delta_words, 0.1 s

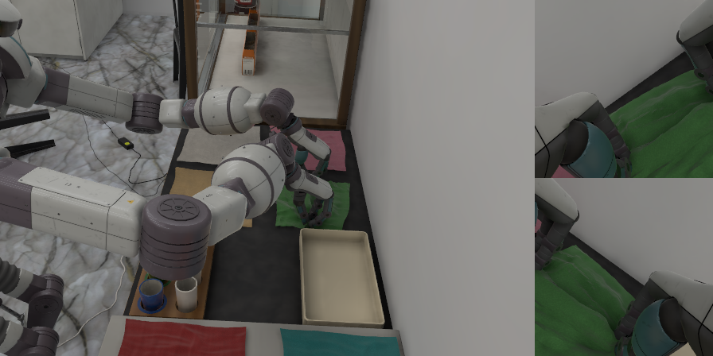R 164 906 1083, 1 100 0, 100 -1 5, 0, tips 19 45 154, 30 60 154, 6 61 154. L 177 907 1267, 0 100 -1, -100 0 9, 0, tips 21 -49 151, 26 -61 154, 6 -54 151. Base. Camera 927, 3 58 81, 100 -5 0

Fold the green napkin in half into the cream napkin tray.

R right 1 down 3 near 1 tipaway 0t506530488i499483492m501491495 L right 1 down 3 away 1 tipaway 0t503482493i503517493m500502499
